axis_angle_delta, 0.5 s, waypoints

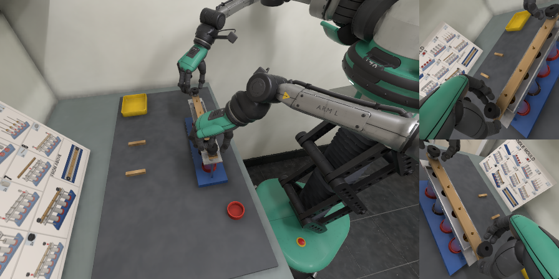R 536 -229 165, -1 0 -100, 85 53 -1, 37, tips 15 21 124, 24 73 125, 6 72 125, -10 41 65, -22 40 58. L 537 50 163, 0 0 -100, -88 48 0, 38, tips 15 -20 125, 24 -73 126, 6 -73 126, -10 -40 65, -21 -39 58. Base. Camera 619 401 551, -15 -69 -71, -98 21 0

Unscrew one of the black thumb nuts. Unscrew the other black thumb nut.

right position: 0.0 0.0 0.0; rotation: -0.01 -0.01 -1.00 49.4; gripper: 3.7; thumb: 0.0 0.0 0.0; index: 0.0 -0.1 0.0; middle: 0.0 -0.1 0.0; ring: 0.0 0.0 0.1; little: 0.0 0.0 0.1
left position: 0.2 0.0 0.0; rotation: 0.00 -0.01 -1.00 49.1; gripper: 3.7; thumb: 0.0 0.0 0.0; index: 0.0 0.0 0.0; middle: 0.0 0.0 0.0; ring: 0.0 0.0 0.1; little: 0.0 0.0 0.0
base: 0.0 0.0 0.0
